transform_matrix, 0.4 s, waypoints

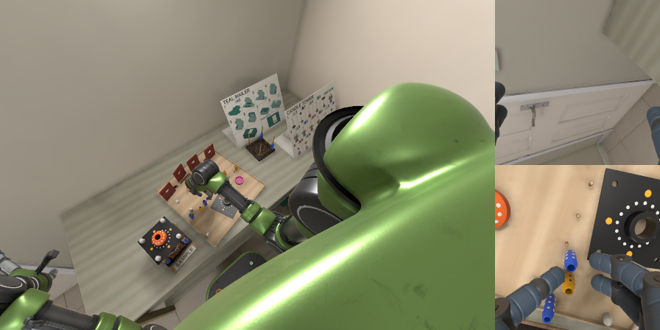R 481 -105 103, -5 -5 -100, -76 -64 7, 23, tips 0 -20 145, 12 19 146, -12 20 147. L 524 427 301, 80 37 -47, -43 -20 -88, 126, tips 0 75 145, 12 -74 147, -12 -74 147. Base. Head -40 57. Camera 87 -43 901, 42 -34 -84, -64 -77 0
right matrix: 0.645 -0.763 -0.052 0.481 -0.765 -0.643 -0.046 -0.105 0.001 0.070 -0.998 0.103; gripper: 0.023; thumb: 0.000 -0.020 0.145; index: 0.012 0.019 0.146; middle: -0.012 0.020 0.147
left matrix: 0.416 -0.430 0.801 0.524 -0.909 -0.198 0.367 0.427 0.001 -0.881 -0.473 0.301; gripper: 0.126; thumb: 0.000 0.075 0.145; index: 0.012 -0.074 0.147; middle: -0.012 -0.074 0.147
base: 0.000 0.000 0.000
head: -0.690 1.000

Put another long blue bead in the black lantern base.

right matrix: 0.645 -0.763 -0.051 0.480 -0.764 -0.643 -0.039 -0.089 -0.003 0.064 -0.998 0.088; index: 0.012 0.020 0.146
left matrix: 0.416 -0.430 0.801 0.524 -0.909 -0.197 0.366 0.427 0.000 -0.881 -0.473 0.301
head: -0.687 0.997
